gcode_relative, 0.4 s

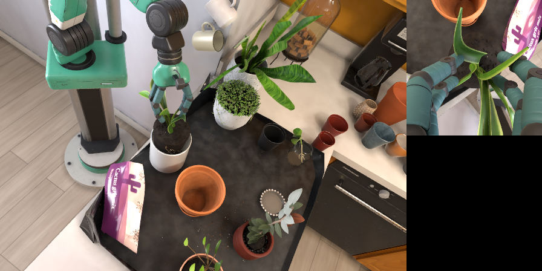R 482 288 274, 38 9 -92, 15 -99 -4, 42, tips 18 -20 150, 18 38 150, -18 35 150, -18 -31 150. Camera 916 149 891, -47 28 -84, 21 96 20

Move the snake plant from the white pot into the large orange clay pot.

G91 G1 X33.1 Y13.6 Z70.6 A0.7 B-0.7 C3.3 S27.6
